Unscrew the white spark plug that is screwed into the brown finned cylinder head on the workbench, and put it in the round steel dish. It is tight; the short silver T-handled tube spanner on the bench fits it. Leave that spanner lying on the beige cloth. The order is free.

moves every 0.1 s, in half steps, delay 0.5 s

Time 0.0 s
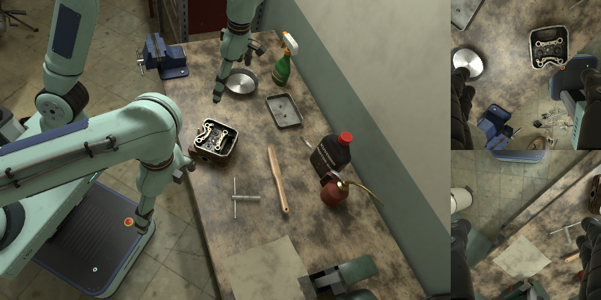C559 R479664315500600500546500589152t500408677i515590678m485590678e398608281 L518668413500600500454500411152t500592677i515409678m485409678e430600423

hold
L497514494
L490536481500498500500
L483562468500496500500
L480580460500494500500
L476590456500494500500
L476592456500494500500
L480594460500494498500
L483596466498494498500
L484592474498496500500
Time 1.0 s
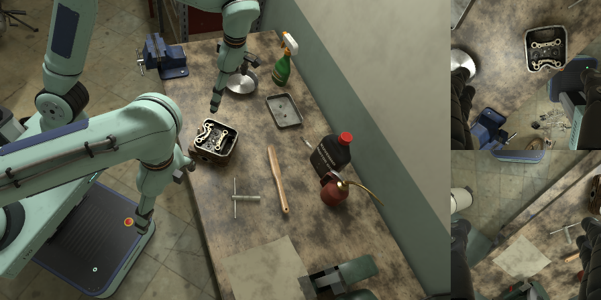C559 R479664315500600500546500589152t500408677i515590678m485590678e398608281 L515681407500600500457500410152t500592677i515409678m485409678e429599423

L488580481
L491562487500498500500
L495540491
L496520496
hold
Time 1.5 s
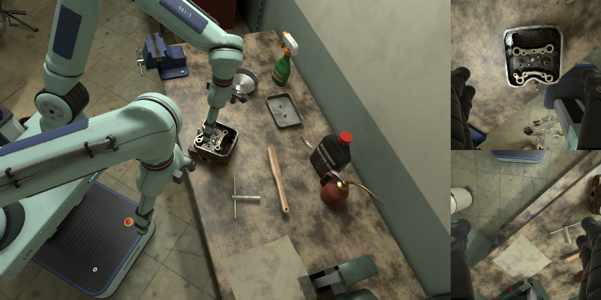C559 R479664315500600500546500589152t500408677i515590678m485590678e398608281 L510706397500600500462500408152t500592677i515409678m485409678e433600422

L500500500
hold
hold
L500514500
L500528500
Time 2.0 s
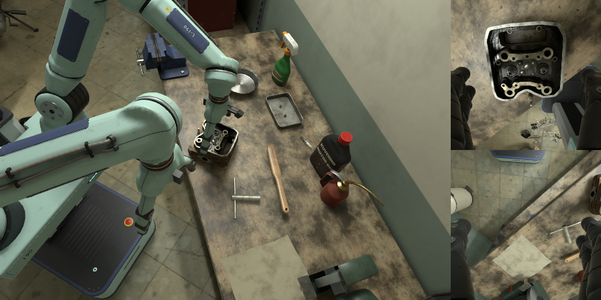C559 R479664315500600500546500589152t500408677i515590678m485590678e398608281 L509716395500600500462500407152t500592677i515409678m485409678e437602421

L500540500
L500540500
L498536500
L498528500
L500520500
L500512500
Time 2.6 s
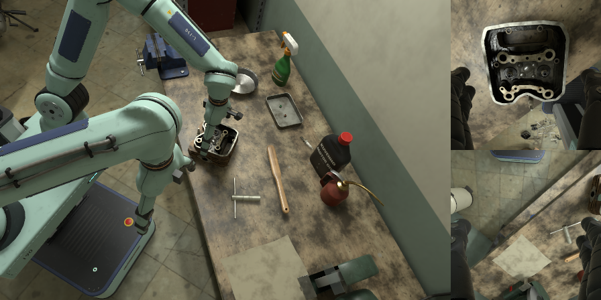C559 R479664315500600500546500589152t500408677i515590678m485590678e398608281 L509722395499600500462500407152t500592677i515409678m485409678e439603421

L500506500
hold
hold
hold
Lt500496500i500504500m500504500
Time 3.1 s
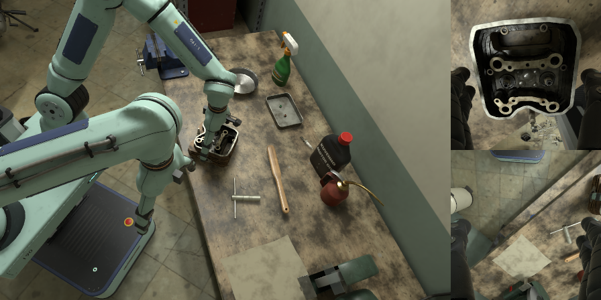C559 R479664315500600500546500589152t500408677i515590678m485590678e398608281 L509728395500600500462500407152t500592677i515409678m485409678e443605420

Lt500495500i500505500m500505500
Lt500495500i500505500m500505500
Lt500496500i500504500m500504500
Lt500496500i500505500m500505500
Lt500497500i500504500m500504500
Lt500497500i500504500m500504500
Lt500497500i500504500m500504500
Lt500497500i500504500m500504500
Lt500497500i500504500m500504500
Lt500497500i500504500m500504500
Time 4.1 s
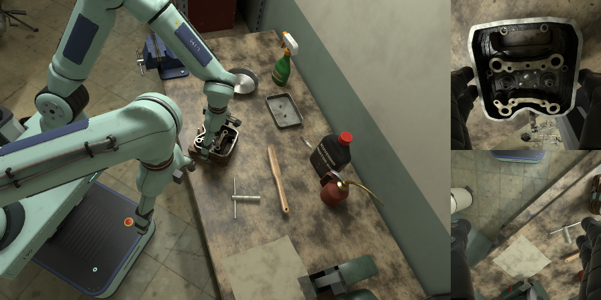C559 R479664315500600500546500589152t500408677i515590678m485590678e398608281 L509728395500600500462500407140t500583677i515420678m485420678e443605420

Lt500497500i500504500m500504500
Lt500502500i500504500m500499500
Lt500496501m500503501
Lt500483503i500511502m500513502
Lt500470502i500521502m500522502
L498488498t500468502i500524502m500525502
L500470500t500468501i500526501m500526501
L500456500500508498500
L498454498500522498500
L496458498500538500500
L500472500500550500500
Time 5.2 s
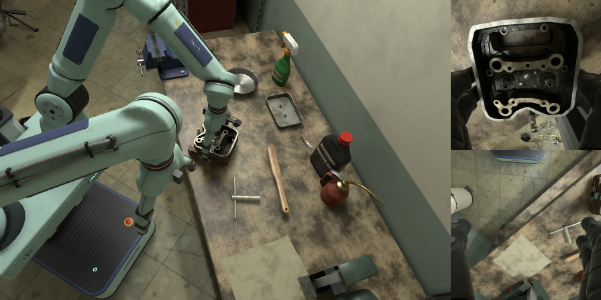C559 R479664315500600500546500589152t500408677i515590678m485590678e398608281 L509728395499600500462500407127t500576677i515427679m485426679e443605420

L500484500500556500500
L496492500500556502500
L498490500500556500500
L498490500500556500500
L498490500500556500500
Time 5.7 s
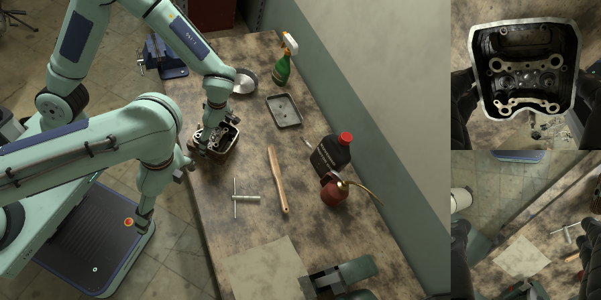C559 R480664315500600500546500589152t500408677i515590678m485590678e398608281 L509721395500600500440501420126t500576677i515428678m485426679e438603421

L498490500500556500500
L498490500500556500500
L496490498500556500500
L496490500500556500500
L498490500500556500500e503504510
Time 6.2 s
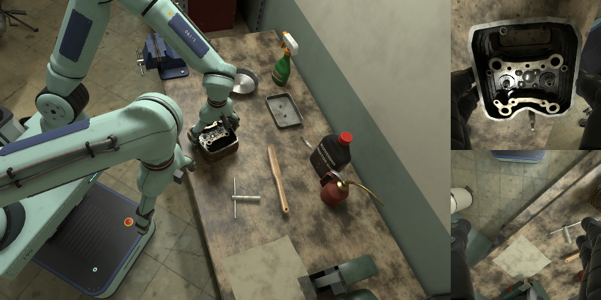C559 R479664315500600500546500589152t500408677i515590678m485590678e398608281 L508721395500600500410500457126t500576677i515428679m485426679e438603422

L498490500502556500500e505506511
L498490500502556500500e502504504
L496490500500556500500
L496490498500556500500
L496496500500552500500
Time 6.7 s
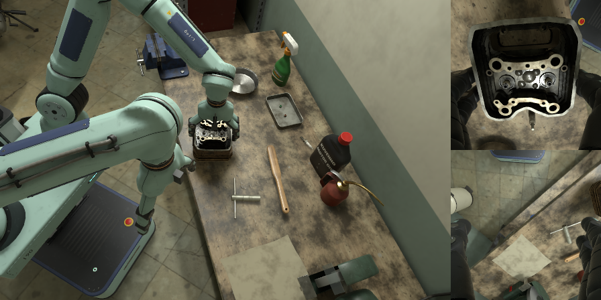C559 R479664315500600500546500589152t500408677i515590678m485590678e398608281 L508721395500600500401500514126t500576677i515428679m485426679e438603424

L496506500500544500500
L496514500500530500500
L498520500
L498518500
L500512500
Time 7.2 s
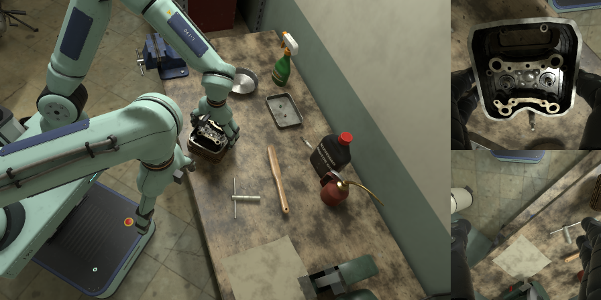C559 R479664315500600500546500589152t500408677i515590678m485590678e398608281 L508721395500600500421500561126t500576677i515428679m485426679e438604425

L498502500
hold
L498492500
hold
hold
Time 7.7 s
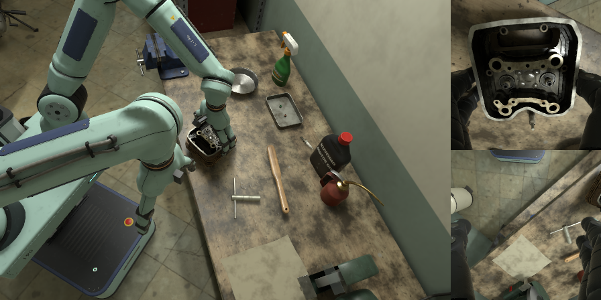C559 R480664315500600500546500589152t500408677i515590678m485590678e398608281 L508728395500600500430500571126t500576677i515428679m485426679e442606425

L500500500500502500500t500484502i500513502m500513502
L500498500t500501500i500500501m500500501
L498496500i500499500m500499500
L498494500
L498488500t500500501i500499500m500499500
L500478500t500501500
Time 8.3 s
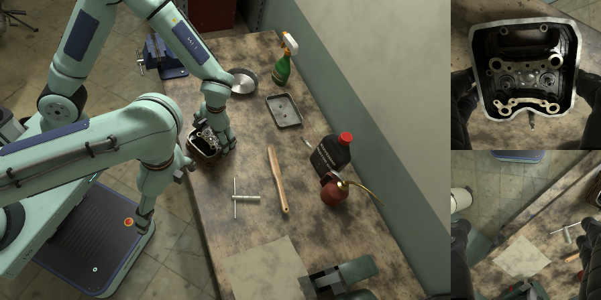C559 R479664315500600500546500589152t500408677i515590678m485590678e398608281 L508728395500600500430500571127t500576677i515427679m485426679e442606425

L500462500t500504500i500495500m500496500
L500450500t500507499i500493500m500493500
L498452500
L498466500t500503500m500497500
L500482500i500499500
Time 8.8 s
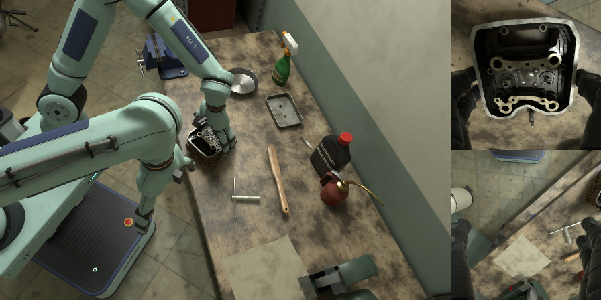C559 R479664315500600500546500589152t500408677i515590678m485590678e398608281 L507726395500600500430500572132t500579677i515425679m485423679e441605425

Lt500499500
hold
hold
R497512516498488496500t500503500i500497500m500497500 L512498477500510500500t500497500i500503500m500503500
R495528532495474489500t500507500i500493500m500493500 L529496452500520500500t500493500i500506500m500506500
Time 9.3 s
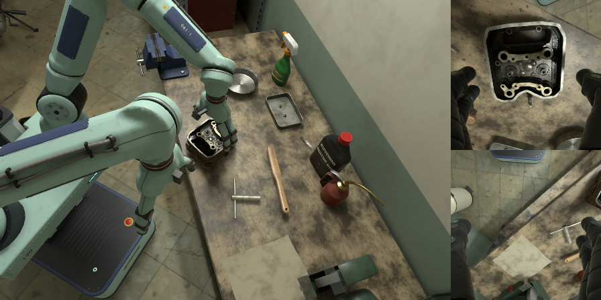C559 R479664315500600500546500589152t500408677i515590678m485590678e398608281 L507716395500600500430500571146t500585677i515417678m485416678e436603425

R496542546493462485500t500510500i500491500m500491500 L543494430500530500500t500490500i500509500m500509500
R495550556494454481500t500510500i500490500m500490500 L550494416500536500500t500490500i500510500m500510500
R494554562496452480500t500509500i500490500m500490500 L555492409500540500500t500493500i500510500m500510500
R492554560500450478500t500507500i500491500m500491500 L555494409500540500500t500495500i500511500m500510500
R492554560502450478500t500506499i500497499m500497499 L553500410500538498500t500495500i500511500m500511500
R494556560504450478500i500497499m500497499 L552510412500538498500t500494500i500511500m500511500
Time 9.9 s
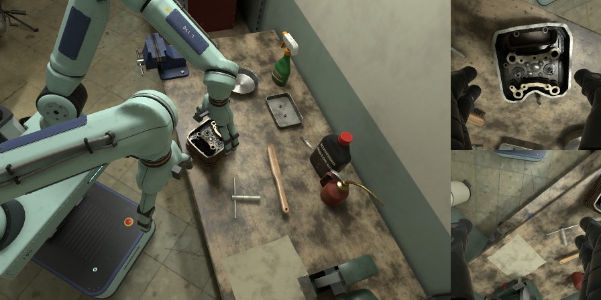C559 R479669321507600498530500595145t500415677i515583679m485583679e396606281 L513715387500600500440500580132t500577677i515424679m485423679e442605422

R500556560506450478500t500502501i500495500m500495500 L550524416500536498500t500493500i500511500m500511500
R506556563506450478500t500496500i500499500m500499500 L548536420500534498500t500492500i500511500m500511500
R512556563508450479500t500499500 L543540428498530498500t500492500i500511500m500511500
R518556568512450481500t500502499i500501500m500501500 L536536441498526500500t500492500i500511500m500511500
R524558569514450483500e550544477 L526526460500518500500t500491500i500512500m500511500
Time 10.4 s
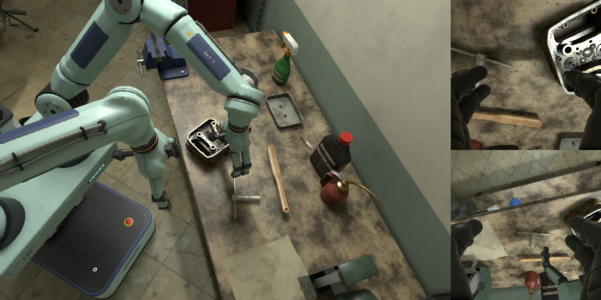C559 R478684337526597503485500599122t500427677i515572678m485572678e393605278 L527715363499600500473500596106t500567677i515440678m485439678e459615411

R528558569514452483500e561556476 L514516475500510498500t500491500i500512500m500512500
R528552561513458485500e558558477 L507508489498504498500t500491500i500511500m500512500
R525542553513464487500 L502502498498502498500t500491500i500505500m500505500
R521530536511474491500 Lt500490500i500504500m500505500
R514520521509484495500 L500498500t500489500
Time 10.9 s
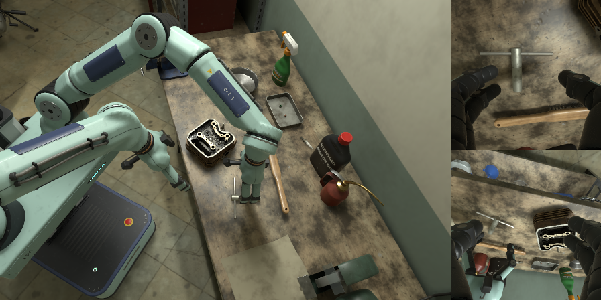C559 R481697354536591523446500584121t500427677i515570678m485570678e400611274 L537723346499600500497500600080t500557677i515454678m485454679e472628398

R505510509504492496500 Lt500497499i500504499m500504499
R502502502 Lt500490497i500509497m500510497
Lt500497500i500500499m500500499
Lt500496500i500501500m500501500
Lt500500501i500495501m500495501
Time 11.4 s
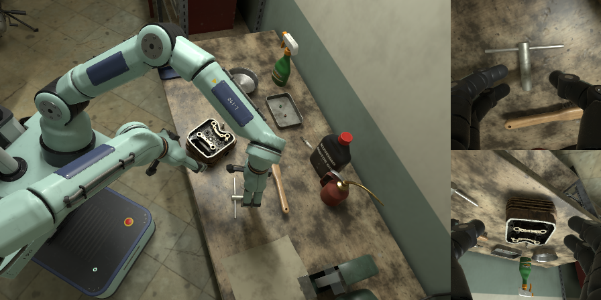C559 R487709368534583543421500562119t500428676i515570678m485570678e412624270 L538725344500600500500500600052t500540677i515466679m485466679e472629398

L498510500i500497501m500497501
L498528500e510514505
L498546500e516520505
L498556500
L496552498
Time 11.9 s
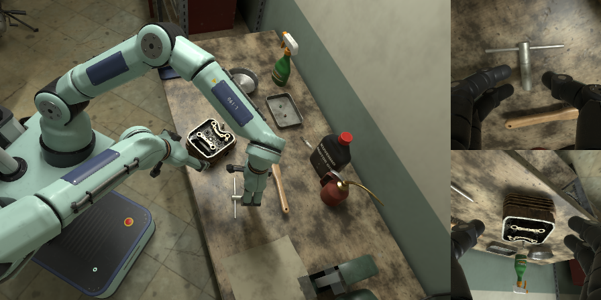C559 R488709368535583544421500561119t500428676i515570678m485570678e413624270 L538725344500600500500500600042t500534676i515470677m485469677e472629398

L496544500
L498532500
L498522500
L500512500
hold
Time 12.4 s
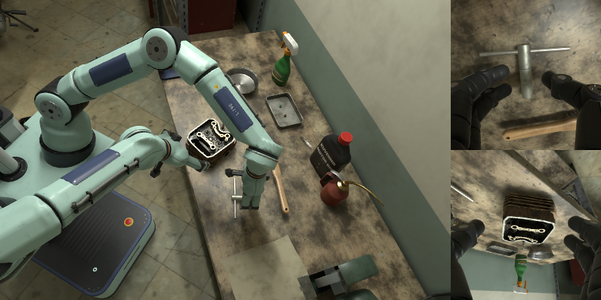C559 R488709368535583544421500561119t500428676i515570678m485570678e413624270 L538736344500600500500500600045t500534676i515467678m485467678e475633398

hold
hold
Lt500497500i500503500m500503500
Lt500496500i500504500m500505500
hold
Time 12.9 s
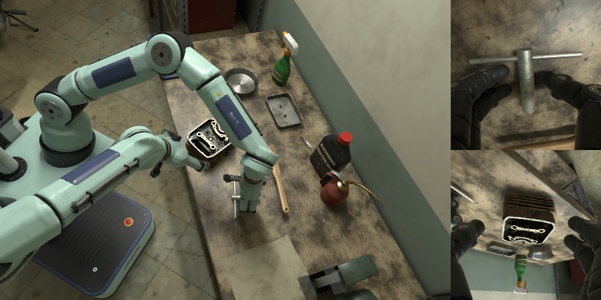C559 R488709368535583544421500561119t500428676i515570678m485570678e413624270 L537741344500600500500500600044t500534676i515468678m485467678e477635398

Lt500496500i500504500m500505500
Lt500496500i500504500m500504500
Lt500496500i500504500m500504500
R500500500 Lt500495500i500504500m500504500
Li500504500m500504500
Lt500495500i500504500m500504500
Lt500495500i500504500m500504500
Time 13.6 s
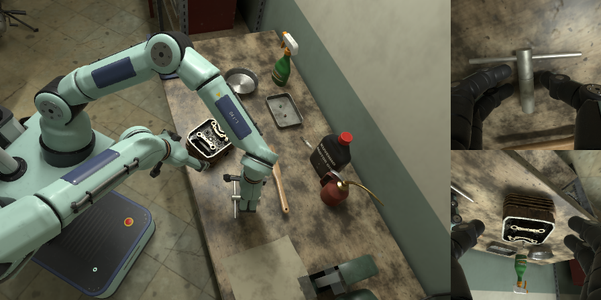C559 R488709368535583544421500561119t500428676i515570678m485570678e413624270 L537741344500600500500500600036t500530676i515472678m485473678e477635398

Lt500495500i500504500m500504500
Lt500495500i500504500m500504500
L498506498t500495500i500504500m500505500
Lt500494500i500504500m500505500
Lt500499499i500504500m500499500
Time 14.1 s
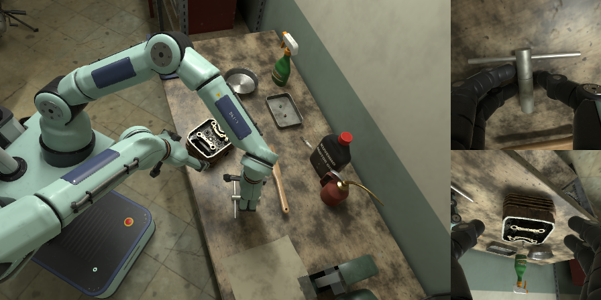C559 R488709368535583544421500561119t500428676i515570678m485570678e413624270 L537741344500600501500499600026t500526677i515478678m485479678e477635398

Lt500493498i500503499m500504499
Lt500483493i500510496m500512495
Lt500473488i500517492m500519492
L498496498t500472487i500519492m500520491
L498478498i500519492m500520491
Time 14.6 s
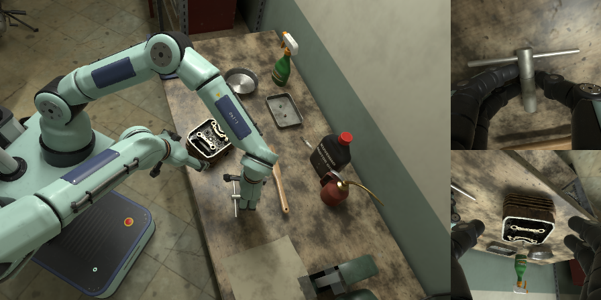C559 R488709368535583544421500561119t500428676i515570678m485570678e413624270 L537741344501600501500499600019t500524677i515482678m485483678e476635398

L500456502500496502500
L499440506500492504500
L497438516499482512500
L493444529496466520500
L490452541493450528500
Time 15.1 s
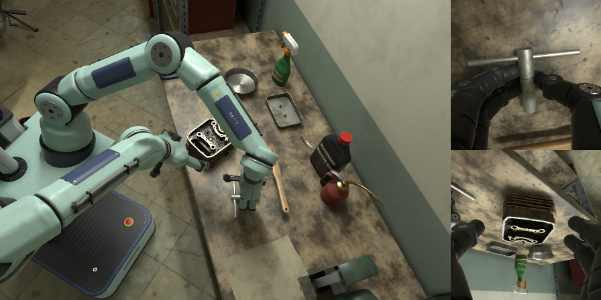C559 R488709368534583544421500561119t500428676i515570678m485570678e413624270 L537740344500600500500500600016t500521676i515483677m485484677e476634398

L487458551491442533500
L487460555487438537500
L486462559483434535500
L484462561477434532500
L482462561473436530500e476494588
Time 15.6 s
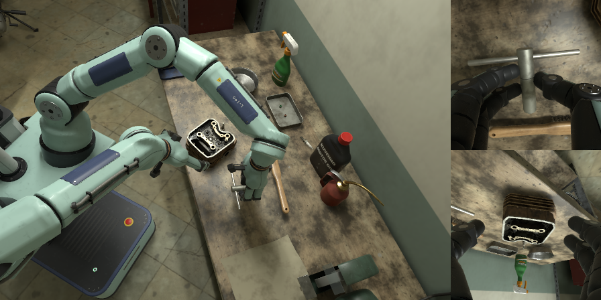C559 R488709368535583544421500561119t500428676i515570678m485570678e413624270 L535724351485599494471501596016t500521676i515483677m485484677e474631400

L482462561470436525500
L480462560468436523500
R504500504 L478462560466436519500
R509504513 L476466562462438515500
R516508524 L476474568457444512500
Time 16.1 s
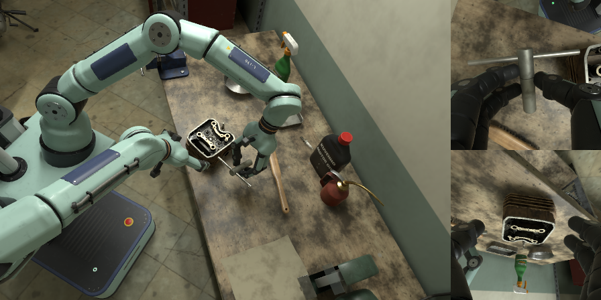C559 R488709368535583544421500561119t500428676i515570678m485570678e413624270 L531714364470589465426501567016t500521676i515483677m485484677e471631417

R521508530 L473486574451456507500e445482555
R523508532 L472496580447464505500e466498543
R527508531500500500500 L470504586440470502500e488522547
R527508533 L469508592436474498500e503546557
R523508530 L472510588440478494500e506560565
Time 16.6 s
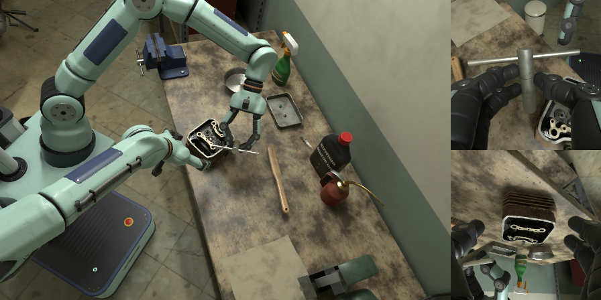C559 R490710371534583544421500561119t500428676i515570678m485570678e415626272 L526705379488566426401500516016t500521676i515483677m485484677e454622439

R518506526 L475508572448482495500
R512502517 L481506548464488495500
R507502511 L487504527478494496500
R506500503 L495500510488498499500
L498500502
